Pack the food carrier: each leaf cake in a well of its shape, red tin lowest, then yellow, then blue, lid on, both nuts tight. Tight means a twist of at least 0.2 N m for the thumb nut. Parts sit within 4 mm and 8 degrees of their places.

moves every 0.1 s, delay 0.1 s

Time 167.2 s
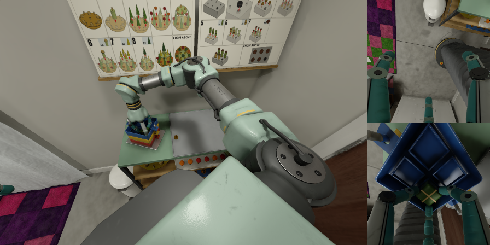C549 R450627350506599490600494501048t500468646i528517646m473516646e515551354 L393573250500600500564500577142t500582647i571459647m429459647e370532186 E461548

R502498499
R502492499
R502484499m498501500
R501476500
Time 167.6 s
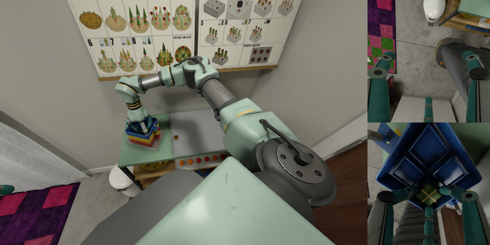C549 R451626350506599490600494501050t500467646i529517646m472516646e516550354 L393573250500600500564500577142t500582647i571459647m429459647e370532186 E461548

R501473500m498501500
R501480500t500499500
R501489499
Ri501500500
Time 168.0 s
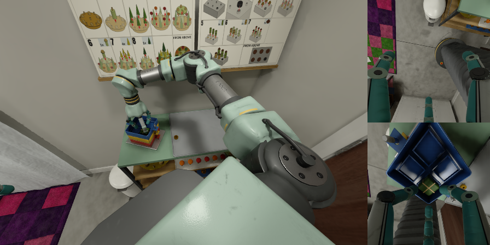C549 R450619350506599490600494501051t500467646i529517646m470517646e516546354 L393573250500600500564500577142t500582647i571459647m429459647e370532186 E461548

hold
hold
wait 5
R510494500t500498500i501501500m499501500
R521489500501501501500
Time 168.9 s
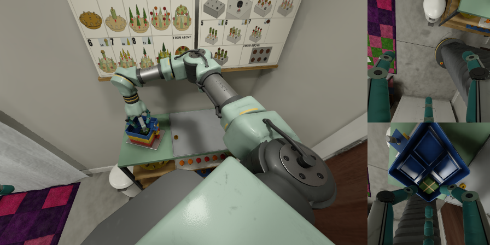C549 R450618350506599490600494501053t500466646i530517646m470517646e516545354 L393573250500600500564500577142t500582647i571459647m429459647e370532186 E461548

R540486500
R555488500501501501500
R565494500501502500500
R569502500501502500500
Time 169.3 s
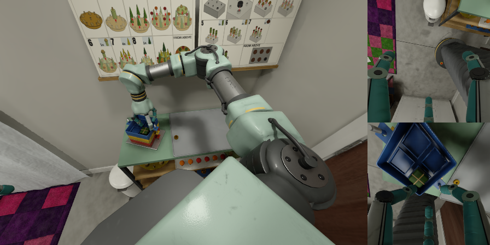C549 R461615350505600491600495500055t500464646i531518646m469518646e528542356 L393573250500600500564500577142t500582647i571459647m429459647e371532186 E461548

R569508500502502501500
R568512500
R568514500501501500500
R568514499501502500500
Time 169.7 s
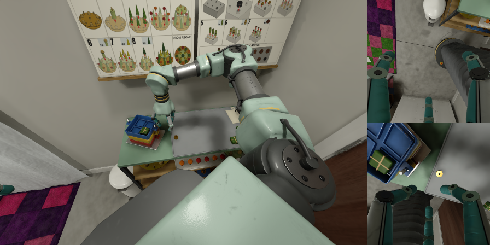C549 R484617351504600493600496498056t500464646i531518646m469518646e551543357 L393573250500600500564500577142t500582647i571459647m429459647e370532186 E461548

R568514499501502500500
R568514499502502501500
R567514500
R567515499502501500500
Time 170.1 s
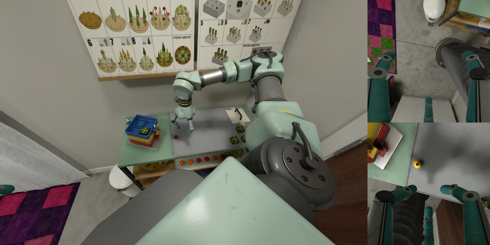C549 R505621351503600495600497496056t500464646i531518646m469518646e575547352 L393573250500600500564500577142t500582647i571459647m429459647e370532186 E461548

R567515499501502500500
R567515499501502500500
R567514499501502501500
R567514499502501501500
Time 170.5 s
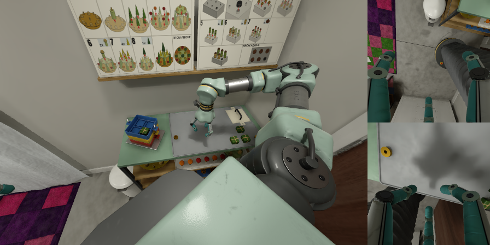C549 R531628351502600497600498494056t500464646i531518646m469518646e597551340 L393573250500600500564500577142t500582647i571459647m429459647e370532186 E461548

R567514499502502501500
R567514500
R565513500502502500500
R560512500e529506455
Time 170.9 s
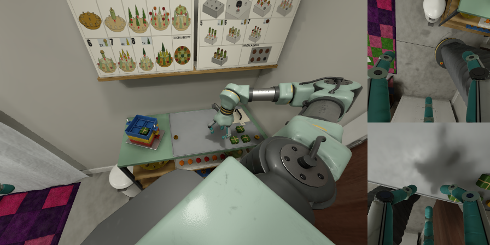C549 R554633351500600498600500492056t500464646i531518646m469518646e615555322 L392573250500600500564500577142t500582647i571459647m429459647e369532186 E461548

R552510499502501500500e522507461
R542508499501501500500
R529506499501501500500
R519504499
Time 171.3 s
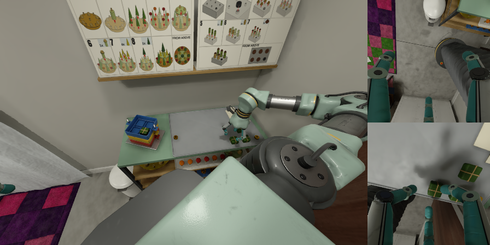C549 R573638352500600500600500491056t500464646i531518646m469518646e624557307 L392574251500600500564500577142t500582647i571459647m429459647e369532186 E461548

R510501499
hold
hold
hold
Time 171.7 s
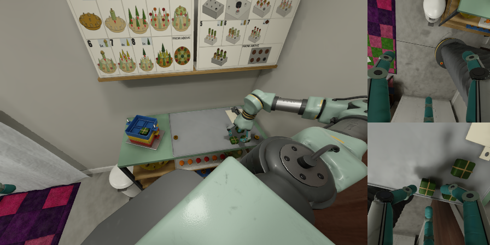C549 R578639352500600500599500490056t500464646i531518646m469518646e625558304 L392574251500600500564500577142t500582647i571459647m429459647e369532186 E461548

hold
hold
R498499498
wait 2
R499498499
hold
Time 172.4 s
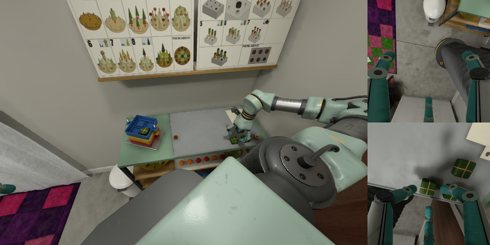C549 R578639352500600500599500490056t500464646i531518646m469518646e625558304 L392574251500600500564500577142t500582647i571459647m429459647e369532186 E461548

hold
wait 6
R501511499
R501523499
R501528498
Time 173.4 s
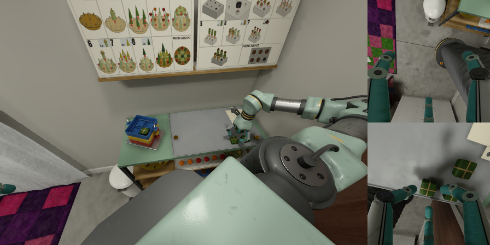C549 R578641352500600500599500490056t500464646i531518646m469518646e625558305 L392574251500600500564500577142t500582647i571459647m429459647e369532186 E461548

R500523499
R500513499
hold
hold
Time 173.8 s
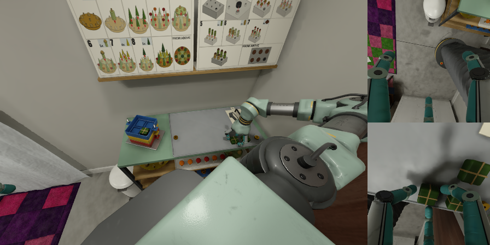C549 R578649352500600500599500490056t500464646i531518646m469518646e623558308 L392574251500600500564500577142t500582647i571459647m429459647e369532186 E461548

Rt500503500i498498500m503498500
Rt500510500i492495500m504497500
hold
Rt500504500i497498500m504498500
Rt500501499m503498499
